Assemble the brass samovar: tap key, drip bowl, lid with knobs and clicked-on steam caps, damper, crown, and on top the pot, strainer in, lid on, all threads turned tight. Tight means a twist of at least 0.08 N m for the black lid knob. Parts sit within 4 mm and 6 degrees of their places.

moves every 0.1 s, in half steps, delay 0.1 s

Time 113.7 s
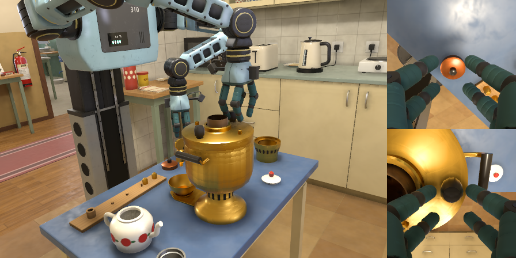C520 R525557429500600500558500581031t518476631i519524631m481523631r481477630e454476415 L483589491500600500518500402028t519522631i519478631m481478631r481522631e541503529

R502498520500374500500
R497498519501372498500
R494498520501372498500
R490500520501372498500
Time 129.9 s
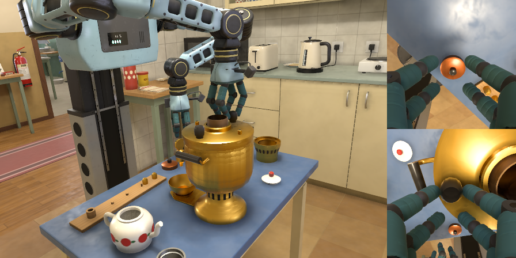C520 R519558435500600500423500436023t518480631i519520631m481515631r481485631e450483407 L483589491500600500518500402028t519522631i519478631m481478631r481522631e541503529

Rt500509497i500485495m500488495r500512495
Rt500515494i500477490m500480490r500519490
Rt500515494i500477490r500518491
R501498503500516500500t500516494i500476489m500486493
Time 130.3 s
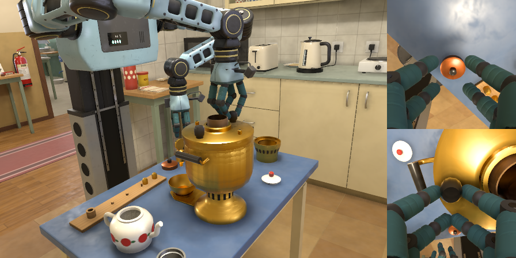C520 R519558435500600500423500436019t518482630i519517630m481505627r481494627e450483407 L483589491500600500518500402028t519522631i519478631m481478631r481522631e541503529

R504498505500548500500e508496510
R510498506500582500500
R515498507500610500500
R517498504500624500500
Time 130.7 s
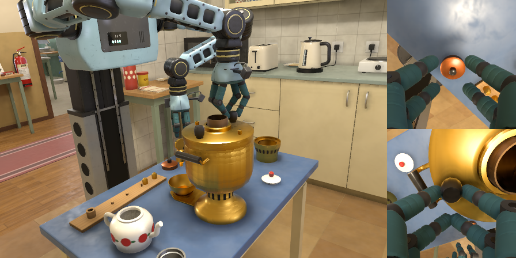C520 R520558436500600500407500463018t518483630i519518630m481505627r481494627e451482409 L483589491500600500518500402028t519522631i519478631m481478631r481522631e541503529

R517498499500628500500
R515498498498616499500
R512498496498596499500e513494518
R508498495498574499500e507490514
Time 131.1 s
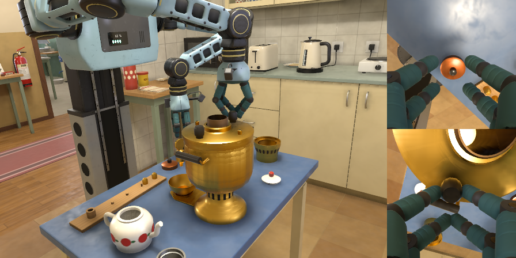C520 R523558436500600500406500534018t518483630i519517630m481505627r481494627e453482412 L483589491500600500518500402028t519522631i519478631m481478631r481522631e541503529

R505498496500560500500
R503498495500552500500
R503498495500550500500
R502498494498550499500
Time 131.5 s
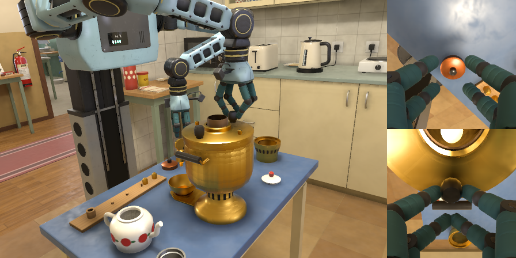C520 R525558435500600500424499565018t518483630i519518630m481505627r481494627e454481413 L483589491500600500518500402028t519522631i519478631m481478631r481522631e541503529

R502498494498550499500
R502498494500550500500
R500498493500550500500
R500498493500550500500
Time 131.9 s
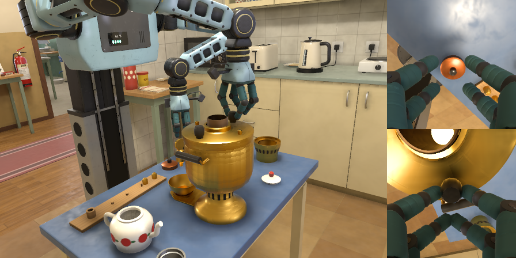C520 R526558434500600500447500585018t518483630i519517630m481505627r481494627e455480414 L483589491500600500518500402028t519522631i519478631m481478631r481522631e541503529

R500498493498550499500
R499498494498544499500
R498498496501534498500
R498498496501524498500
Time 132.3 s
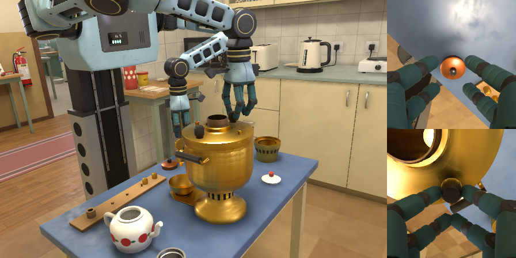C520 R526558433500600500472500596018t517483630i519517630m481505627r481494627e455480415 L483589491500600500518500402028t519522631i519478631m481478631r481522631e541503529

R496498502500490500500
hold
hold
hold
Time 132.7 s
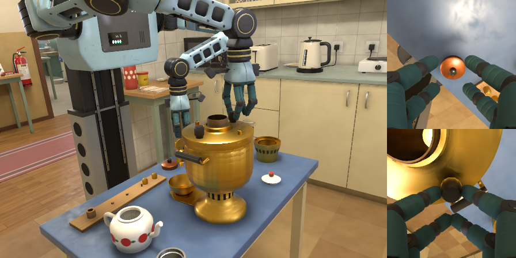C520 R526558433500600500471500596018t517483630i519517630m481505627r481494627e455480415 L483589491500600500518500402028t519522631i519478631m481478631r481522631e541503529

hold
Rt501508498i500487496m500493497r500507497
Rt499500500i500501500m500501500r500501500
Rt500498500i500502500m500502500r500498500
Rt500496500i500504500m500504500r500496500
Rt501495500i500506500m500511501r500490501
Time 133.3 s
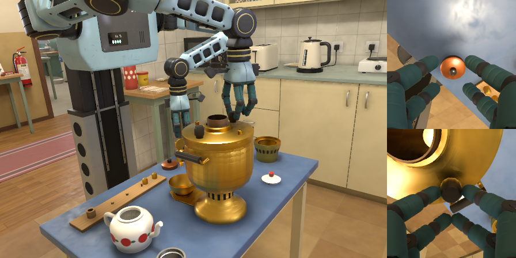C520 R526558433500600500470500595023t517480631i519520631m481507628r481492628e455480415 L483589491500600500518500402028t519522631i519478631m481478631r481522631e541503529

Rt501494500m500513502r500488502
Rt501498500i500502500m500512502r500489502
Rm500508502r500492502
R497490501
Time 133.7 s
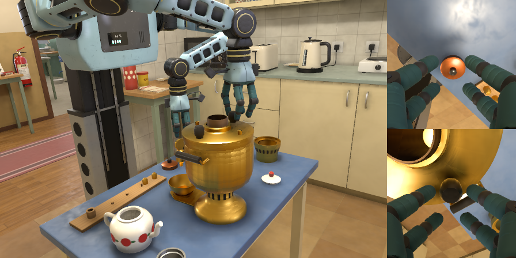C520 R526558433500600500470500595033t518475631i519524631m481519630r481481629e455480415 L483589491500600500518500402028t519522631i519478631m481478631r481522631e541503529

R497474501m500503501r500497501
R497458501r500498501
R497450501
R497458501
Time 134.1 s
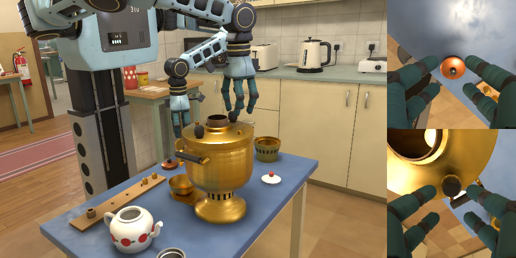C520 R526553433500600500470500595032t519476631i519524631m481523631r481477631e454478414 L483589491500600500518500402028t519522631i519478631m481478631r481522631e541503529

R497474501
hold
hold
hold
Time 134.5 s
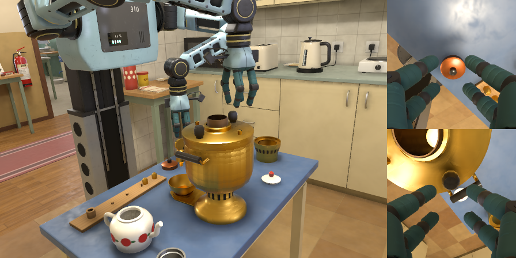C520 R526549433500600500470500595032t519476631i519524631m481523631r481476631e454476414 L483589491500600500518500402028t519522631i519478631m481478631r481522631e541503529

R474492507500494500500
R446486518500484500500t500505499i500492498m500492498r500509498
R410490530500472500500t500502500i500498500m500499500r500502500
R380500540500464500500t500507498i500489497m500489497r500512497
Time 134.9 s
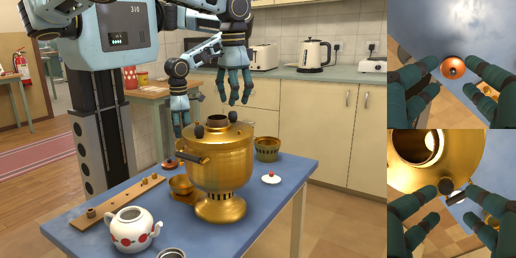C520 R521548435500600500465501594026t519478630i519521630m481520630r481480630e451474412 L483589491500600500518500402028t519522631i519478631m481478631r481522631e541503529

R362520545502458501500t500499501i500502501m500503501r500497501
R357540546501454503500m500503501
R359562543501452503500
R364578539501452503500e468506472
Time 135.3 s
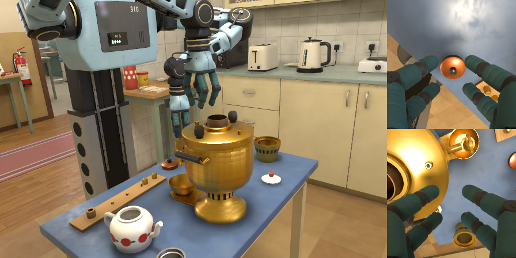C520 R499552442501600499443501582025t519479631i519520630m481520631r481480631e441468403 L483589491500600500518500402028t519522631i519478631m481478631r481522631e541503529

R370592533501452503500r500499500
R376602527501452503500
R383612523502450504500
R391618518502450504500
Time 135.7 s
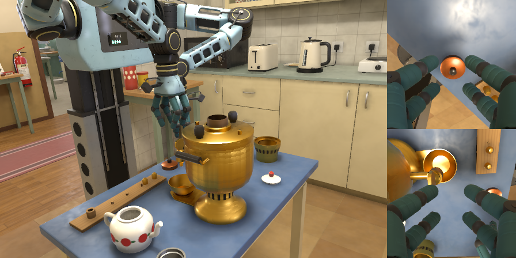C520 R478568447501600499422502563027t519478631i519522631m481521631r481478631e436470399 L483589491500600500518500402028t519522631i519478631m481478631r481522631e541503529

R399622514501450503500e502592478
R405622511500450500500e483624468
R416614508500454500500e462642466
R427600506501460498500e447630471
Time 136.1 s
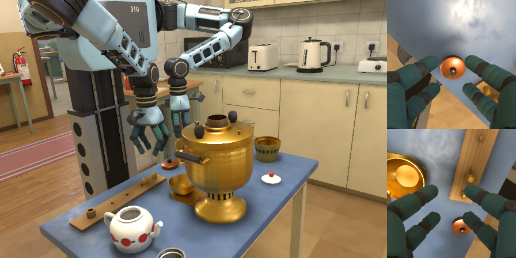C520 R461589450500600500407500537028t519478631i519522631m481522631r481478631e437484396 L483589491500600500518500402028t519522631i519478631m481478631r481522631e541503529

R443580504501468498500e451602483
R457560504500476500500e457576489
R475536503e473548497
R487516501498494499500
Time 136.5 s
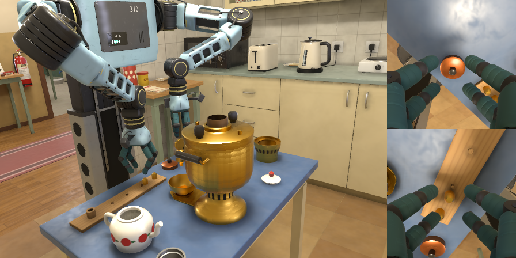C520 R451603451500600500402500519028t519478631i519522631m481522631r481478631e429504392 L483589490500600500518500402028t519522631i519478631m481478631r481522631e541503529

hold
hold
R499498502500500500500
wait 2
R507514500e494516501
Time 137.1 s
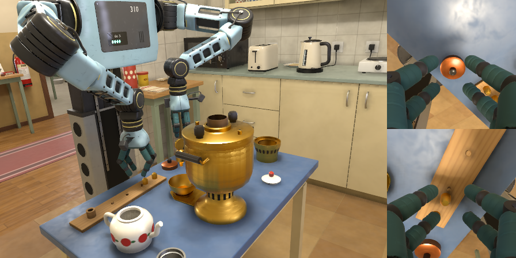C520 R451604451500600500401500517028t519478631i519522631m481522631r481478631e427507392 L483589490500600500518500402028t519522631i519478631m481478631r481522631e541503529

R513528499e486534503
R513540499e480548506
R510544499e477550507
R503542499501500498500
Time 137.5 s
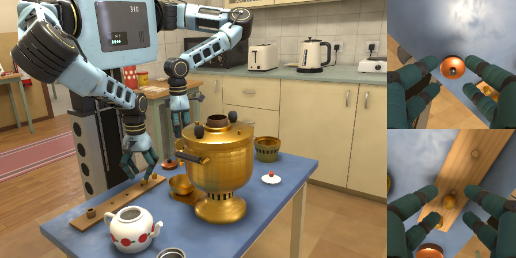C520 R452608450500600500401500517028t519478631i519522631m481522631r481478631e426511393 L483589490500600500518500402028t519522631i519478631m481478631r481522631e541502529

R500534500
R498520499
hold
R500502500500500500500
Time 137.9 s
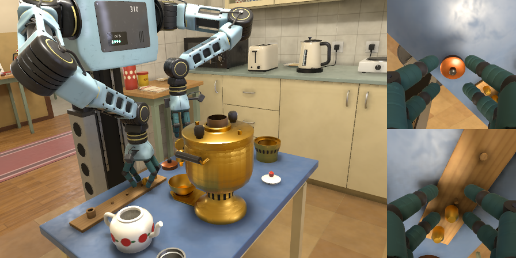C520 R453614450500600500401500517028t519478631i519522631m481522631r481478631e423517394 L483589490500600500518500402028t519522631i519478631m481478631r481522631e541503529

hold
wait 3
R499500502
R501500503
hold
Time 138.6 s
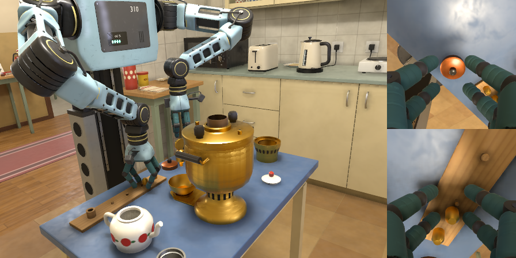C520 R453615450500600500401500517028t519478631i519522631m481522631r481478631e424517394 L483589490500600500518500402028t519522631i519478631m481478631r481522631e541503529

hold
hold
Rt500509500i500492500m500492500r500508500
Rt500511500i500490501m500482494r500518494
Ri500490500m500482493r500518493
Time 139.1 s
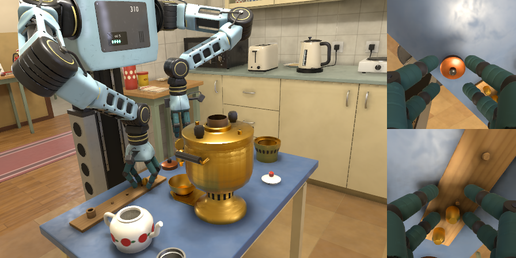C520 R453615450500600500401500517025t519480631i519521631m481520631r481479631e424517394 L483589490500600500518500402028t519522631i519478631m481478631r481522631e541503529

Rm500482492r500518492
Rm500482492r500518492
hold
hold
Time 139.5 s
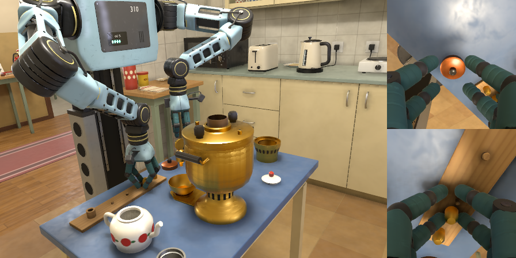C520 R453615450500600500401500517006t519489631i519511631m481514629r481486630e424517394 L483589490500600500518500402028t519522631i519478631m481478631r481522631e541503529

Rm500483492
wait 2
R500474500
R501444498500498500500
R512408489500494500500
R526382478500488500500e494418472
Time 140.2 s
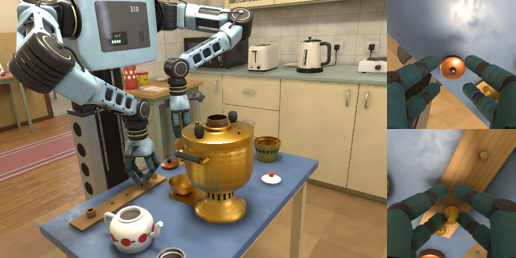C520 R454609450500600500401500516006t519489631i519511631m481514629r481486630e423515393 L483589490500600500518500402028t519522631i519478631m481478631r481522631e541503529

R541368465500480500500
R554364456499472502500
R563364450499468502500
R568366446499468502500
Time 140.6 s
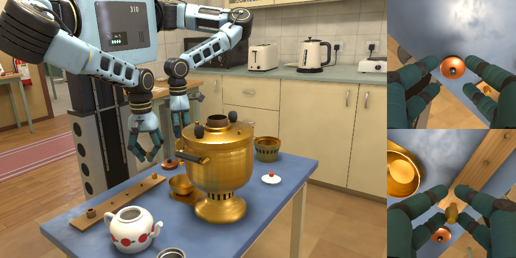C520 R461587443501600500400500504006t519489631i519511631m481514629r481486630e421500388 L483589490500600500518500402028t519522631i519478631m481478631r481522631e541503529

R572368444500468500500
R577372442500466500500
R585380441500466500500
R596390438500464500500
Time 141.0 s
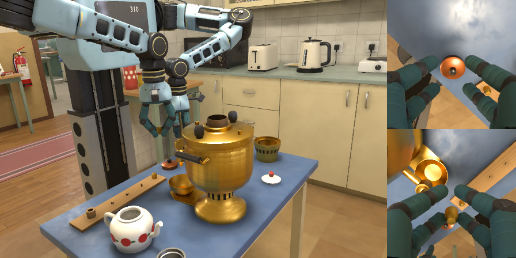C520 R474565433501600500401501485006t519489631i519511631m481514629r481486630e418487387 L483589490500600500518500402028t519522631i519478631m481478631r481522631e541503529

R609404434500464500500e536460518
R618420431500464500500
R628440430500462500500
R632458430498462499500
